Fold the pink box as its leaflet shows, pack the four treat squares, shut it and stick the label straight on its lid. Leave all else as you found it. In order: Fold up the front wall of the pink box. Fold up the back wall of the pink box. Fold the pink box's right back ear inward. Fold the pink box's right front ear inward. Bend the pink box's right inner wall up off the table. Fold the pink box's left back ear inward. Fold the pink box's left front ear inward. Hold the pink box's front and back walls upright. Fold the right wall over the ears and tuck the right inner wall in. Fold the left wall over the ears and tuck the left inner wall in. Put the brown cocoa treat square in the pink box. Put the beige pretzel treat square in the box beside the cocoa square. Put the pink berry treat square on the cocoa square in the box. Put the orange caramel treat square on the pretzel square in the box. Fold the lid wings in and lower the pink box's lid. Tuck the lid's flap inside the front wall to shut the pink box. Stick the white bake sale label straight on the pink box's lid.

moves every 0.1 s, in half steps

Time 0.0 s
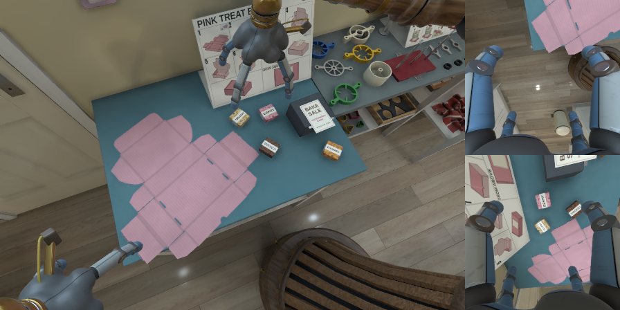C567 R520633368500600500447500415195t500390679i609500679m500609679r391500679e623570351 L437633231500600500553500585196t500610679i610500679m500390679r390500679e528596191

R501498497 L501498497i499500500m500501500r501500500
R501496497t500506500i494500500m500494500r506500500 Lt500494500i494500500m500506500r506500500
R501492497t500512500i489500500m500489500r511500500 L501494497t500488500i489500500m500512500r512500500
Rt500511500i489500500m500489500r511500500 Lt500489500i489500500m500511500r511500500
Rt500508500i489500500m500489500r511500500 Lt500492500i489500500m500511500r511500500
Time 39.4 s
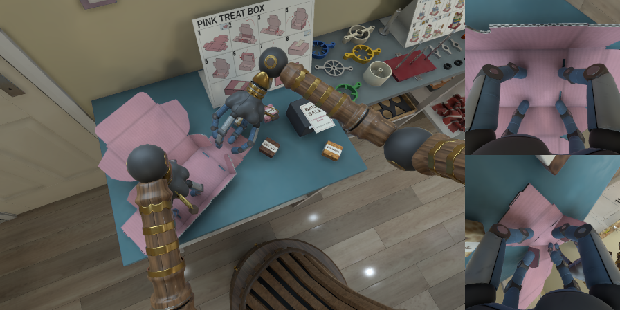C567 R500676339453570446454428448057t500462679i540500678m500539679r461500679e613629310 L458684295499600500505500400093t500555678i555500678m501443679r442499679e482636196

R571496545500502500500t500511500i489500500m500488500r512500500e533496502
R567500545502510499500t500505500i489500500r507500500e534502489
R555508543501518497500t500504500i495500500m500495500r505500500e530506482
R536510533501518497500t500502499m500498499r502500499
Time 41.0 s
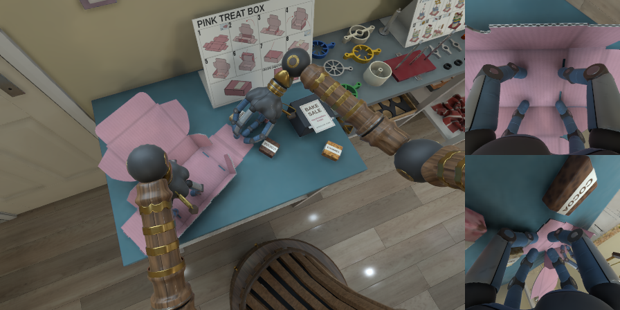C567 R513682348447571454446430454034t500474678i527500679m500528679r472500679e620632303 L458684295499600500505500400093t500556678i555500678m500443679r442499679e482636196

R490500485t500497502
R490500487
R491496488
R493488488t500499501
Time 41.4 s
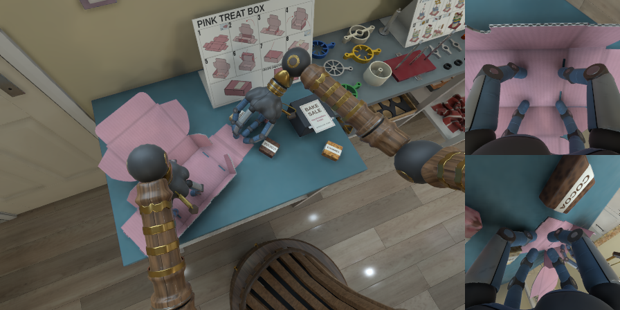C567 R512680347447572455445430454038t500470680i527500679m500528679r472500679e620633302 L458684295499600500505500400093t500556679i555500678m500443679r442500679e482636196

R494482490496500506500
R495480491492500512500t500503499
R495480491486500514500t500506498
R495480491485500517500t500507497
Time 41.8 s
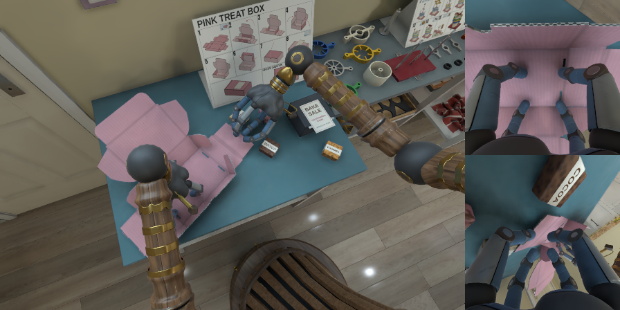C567 R512676347442565451450424458041t500467681i527500679m500528679r472500679e620633302 L458685295499600500505500400092t500556679i554501678m499444678r443500679e482636196

R494480490484498519500t500509497
R493478488482498520500t500508497
R490478485481500522500t500507498
R487480484479500523500e494504496
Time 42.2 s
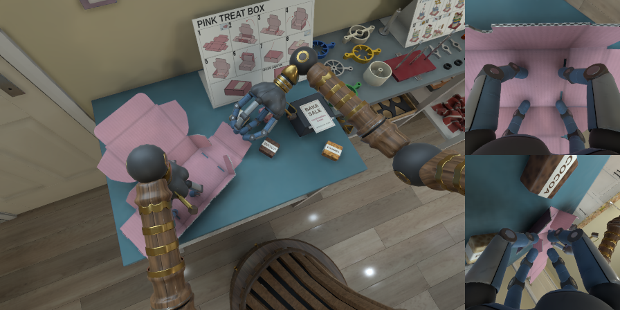C567 R511671345434550444462413467031t500477677i527500679m500528679r472500679e619634301 L458685295499600500505500400092t500556679i554502678m499444678r443500679e482636196

R490480485476502526500e495506493
R490480487477506528500t500498501e491510482
R494476490480510525500t500496501
R492474486483512522500t500496501
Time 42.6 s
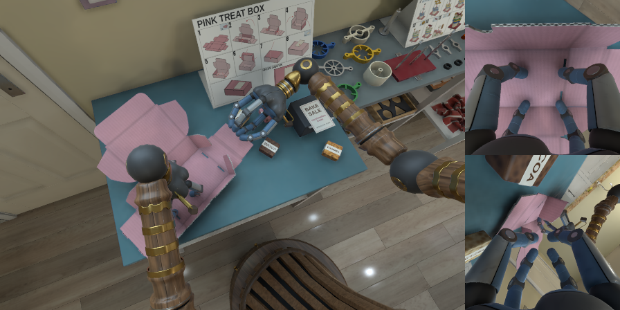C567 R509665343424528441478404483034t500474678i527500679m500528679r472500679e618636297 L458685295499600500505500400092t500556678i554501678m499444678r443500679e482636196

R489474483490510513500
R484472481
R481470478500502500500
R476468471
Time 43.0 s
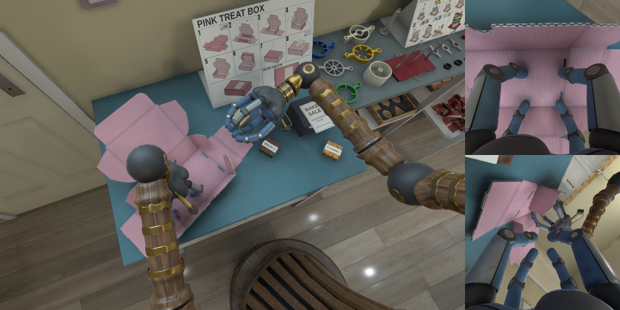C567 R505659338421523444481403487035t500473679i527500679m500528679r472500679e616639290 L458685295499600500505500400092t500556678i554501678m499444678r443500679e482636196

R471468464500502500500
R467468459
R460472453501500497500
R454478447504498494500e491504488
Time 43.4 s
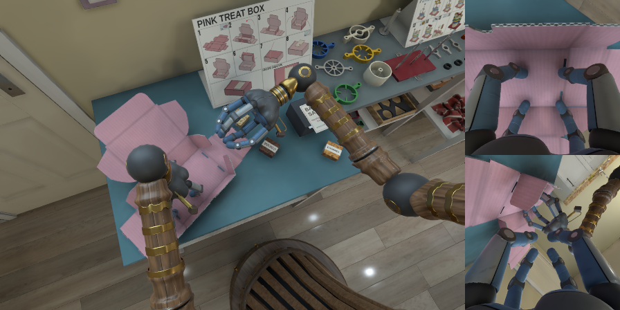C567 R497653329421525444479403486035t500473679i527500679m500528679r472500679e613641284 L458685295499600500505500400092t500556678i554501678m499444678r443500679e482636196

R450486444507496491500e492502497
R452492448507494491500
R459498456506494493500
R470502467505496496500
